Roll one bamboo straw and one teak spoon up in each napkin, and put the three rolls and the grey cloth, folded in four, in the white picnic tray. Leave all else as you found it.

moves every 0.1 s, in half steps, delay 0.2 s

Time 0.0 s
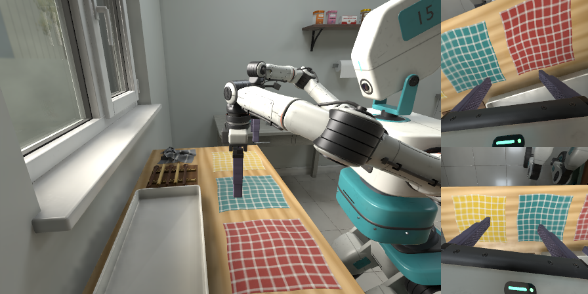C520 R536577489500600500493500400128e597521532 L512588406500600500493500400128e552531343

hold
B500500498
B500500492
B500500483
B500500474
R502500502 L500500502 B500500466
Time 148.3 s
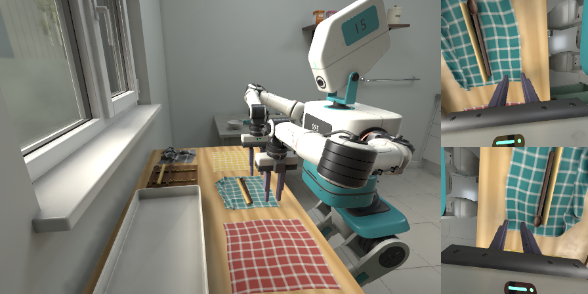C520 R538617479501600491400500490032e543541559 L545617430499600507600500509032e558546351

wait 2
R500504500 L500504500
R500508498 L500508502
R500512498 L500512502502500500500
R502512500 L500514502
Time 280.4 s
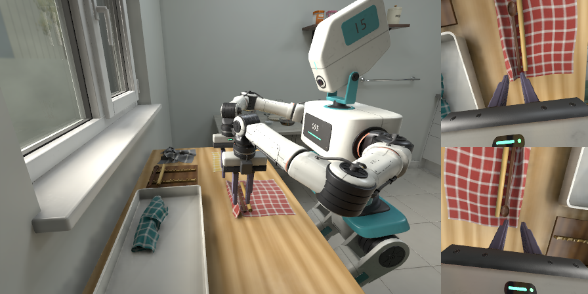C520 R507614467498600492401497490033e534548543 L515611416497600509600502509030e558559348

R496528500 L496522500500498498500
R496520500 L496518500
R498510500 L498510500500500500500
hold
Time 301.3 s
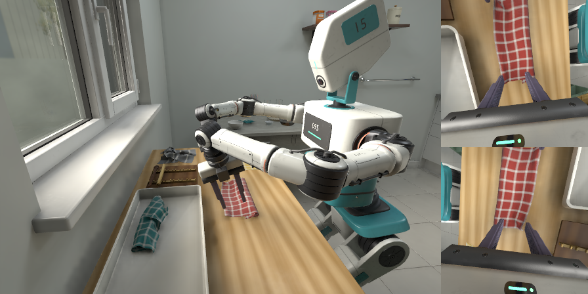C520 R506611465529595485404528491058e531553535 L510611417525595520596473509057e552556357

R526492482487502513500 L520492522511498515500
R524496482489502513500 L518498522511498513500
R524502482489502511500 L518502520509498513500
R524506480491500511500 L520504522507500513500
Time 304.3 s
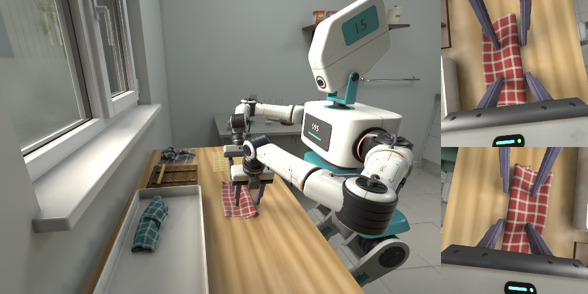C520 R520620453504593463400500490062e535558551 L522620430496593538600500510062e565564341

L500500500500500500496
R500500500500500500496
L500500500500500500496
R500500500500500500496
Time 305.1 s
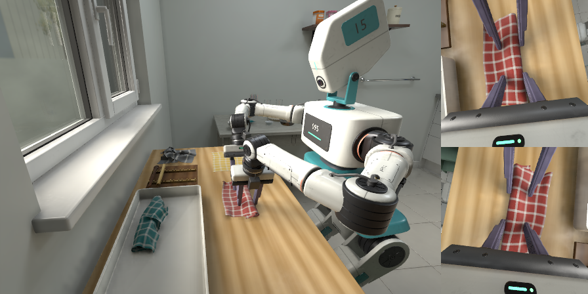C520 R520620453504593463400500490046e535558551 L522620430496593538600500510046e565564341

R500500500500500500496 L502500500500500500496
R502500500
R502500500500500500496 L502500500500500500497
hold
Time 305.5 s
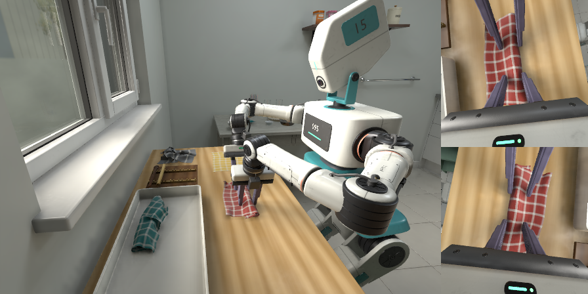C520 R520620453504593463400500490042e535558551 L522620430496593538600501510040e565564341

hold
hold
R500500500500500500496 L500502500500500500496
hold
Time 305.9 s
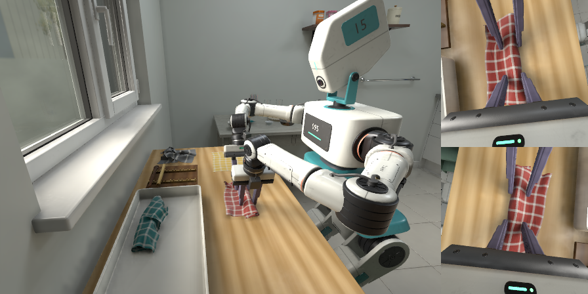C520 R521620453504593463400500490038e535558551 L523620430496593538600501510037e565564341

R502502500500500500496 L500500500500500500497
hold
hold
hold
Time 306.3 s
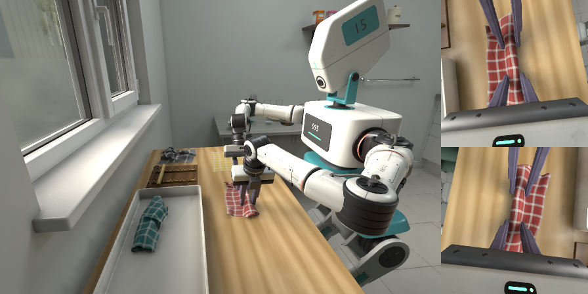C520 R521620453504593463400500490030e535558551 L523620430496593538600501510030e565564341

hold
hold
R500500500
hold
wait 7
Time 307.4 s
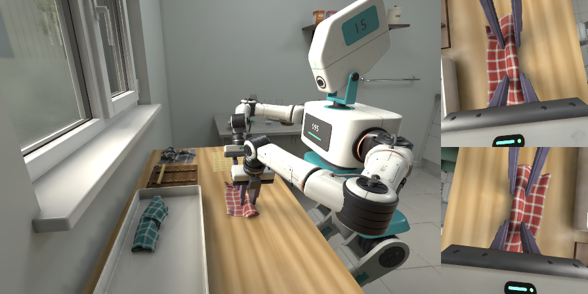C520 R521620453504593463400500490030e535558551 L523620430496593538600501510030e565564341

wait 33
R500500500500500500496 L502500500500500500496
R502500500
hold
R500500500500500500506
R500502500500500500506 L500500500500500500496
R500502500500500500506
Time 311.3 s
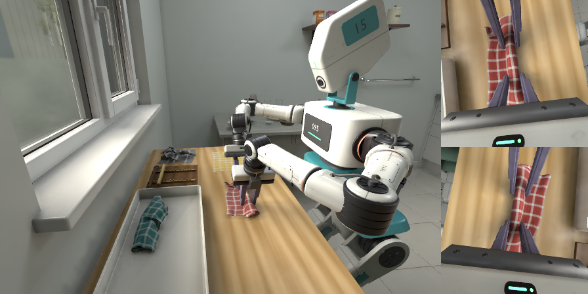C520 R521620453504593463400500490027e535558551 L523620430496593538600501510026e565564341

hold
L500502498
R502502500500500500506 L500502498498500500496
hold
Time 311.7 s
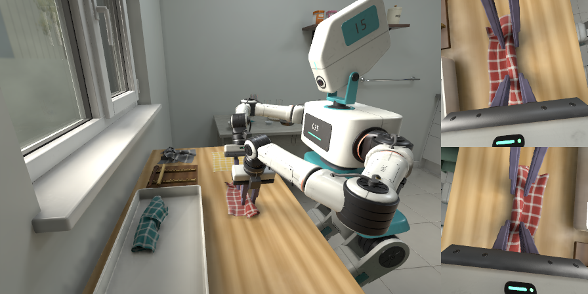C520 R521620453503593463400500490024e535558551 L523620430496593538600501509024e565564341

R502502500502500500506 L498500500500498500496
L498500500
R500502500500500498506 L498500500500500500496
hold
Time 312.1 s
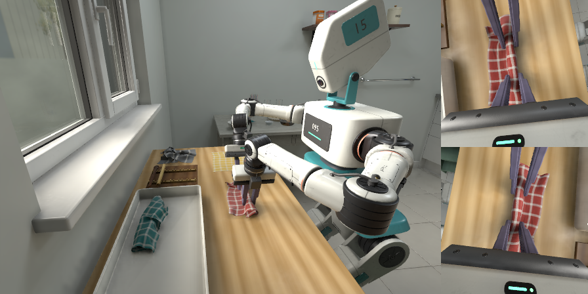C520 R521620453503593463400499491023e535558551 L523620430496593537600500510022e565564341

R500502500500500500500
hold
hold
hold
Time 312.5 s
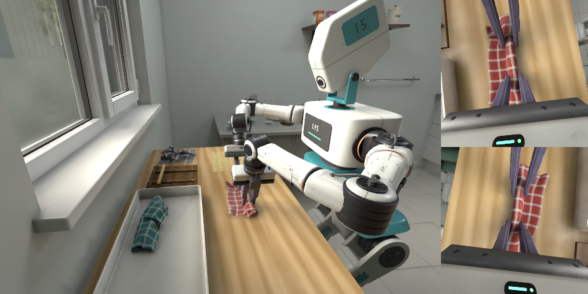C520 R521620453503593463400500491023e535558551 L523620430496593537600500509021e565564341

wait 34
R500494500 L498494500
R498486500 L496484498
R496478498500500502500 L494478497500498502500
R494474499 L494474497500498504500
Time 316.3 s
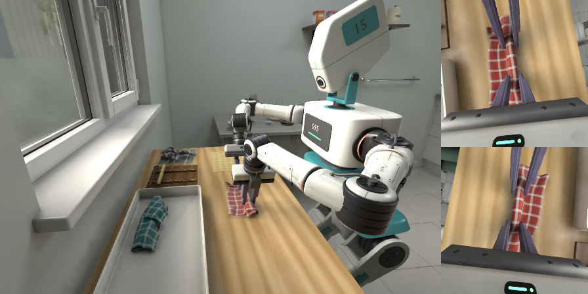C520 R521619453503593463400500491023e535558551 L523619430497593537600500509021e565563341

R494472497500498502500 L494472497
R494472497500500502500 L494472497500500502500
R492474497500500504500e502480500 L492474497500500504500
R490474495500500504500 L490474495
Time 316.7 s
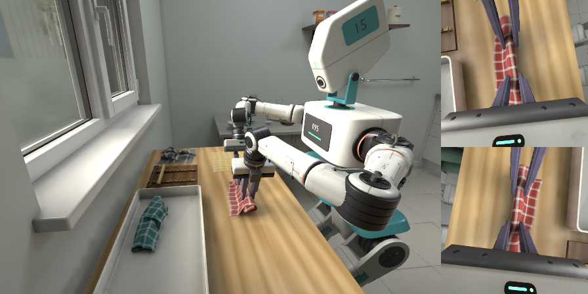C520 R520614452502593463400499490023e535556551 L522615430495593537600502510021e565561341

R489476491500500504500 L487476491500498504500
R483478484499500506500 L481478484499500506500
R476478476499500508500 L476478476499500508500
R471478467499500510500 L471476467499498510500
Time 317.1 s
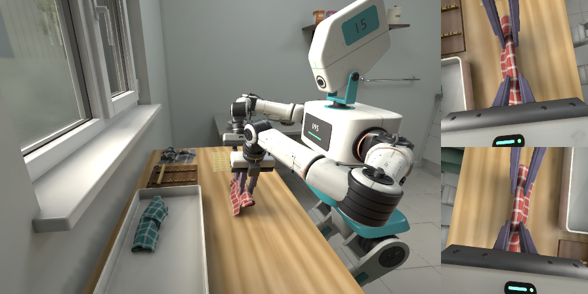C520 R518609451500593463401496490023e535552549 L521609429493593537599504509021e565559341

R467480461499500512500 L467480461499498512506
R466482459499500512500 L464482458499500512500
R465486461497500510500 L463486460499500510500
R465490463497500510500 L463490462499500510500
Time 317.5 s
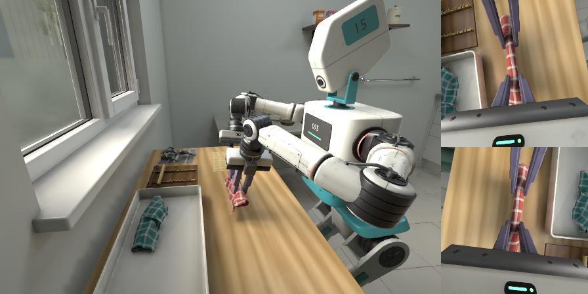C520 R511603443492592462401488490022e533549543 L514604421485592536599512509021e568558339

R463494464499500510500 L463494464499498510500
R463498464499500510500 L463498464499498510500
R461500462499500510500 L461500462499500510500e513498491
R459498462499500510500 L459498462499500510500
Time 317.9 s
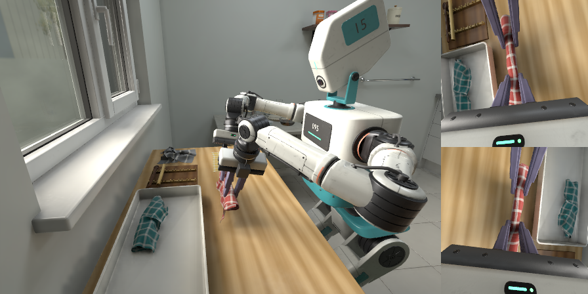C520 R504601436486591462402482491022e532548534 L506602413480591536598518509021e571558337

R461498464499500510500 L459498464499498510500
R465500469499500510500 L463498468499498510500
R470500473499500508500 L470500473499498508500
R478500480 L478500480499500506500
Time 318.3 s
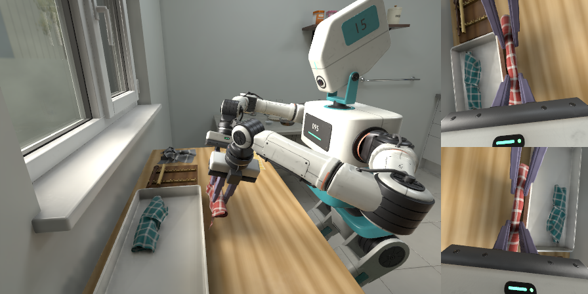C520 R495601427480590461404474491022e531548526 L497601404473589535596526509021e573558335

R489500489498500504500 L487500489
hold
R500500502500500500500
hold
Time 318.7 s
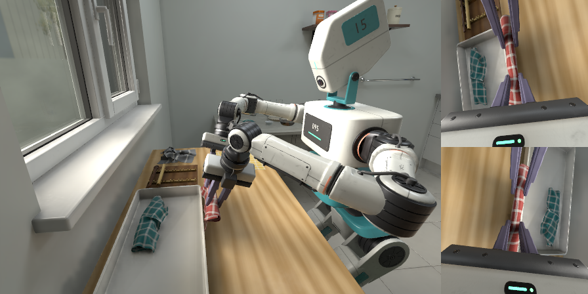C520 R491601423476589460405470491023e530548521 L493601400470589535595529509021e573559335

L498500500
hold
hold
hold
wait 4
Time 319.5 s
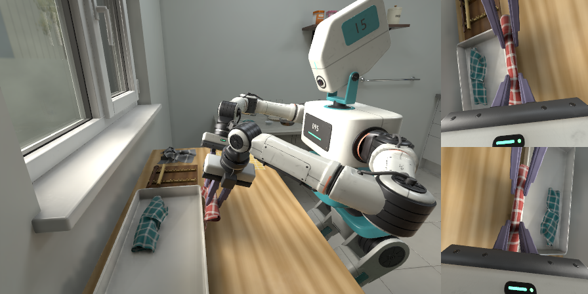C520 R491601423477589460405471491023e530548521 L493601401470589535595529509021e573559335

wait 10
R500502500
hold
hold
hold
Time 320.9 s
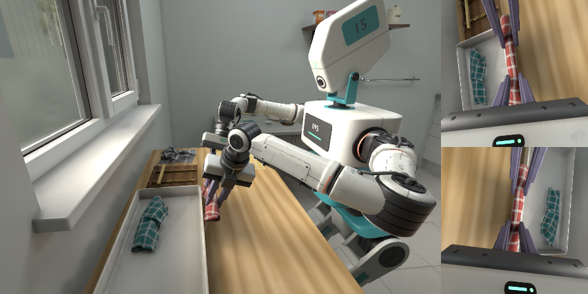C520 R491601423477589460405471491023e530548521 L493601401470589535595529509021e573559335

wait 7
R488502497500500502500 L488500499500498504500
R476504496500500504500 L476502496499498506500
R470506493499500506500 L468504495499500506500
R467504493499500508500 L465504493499500508500
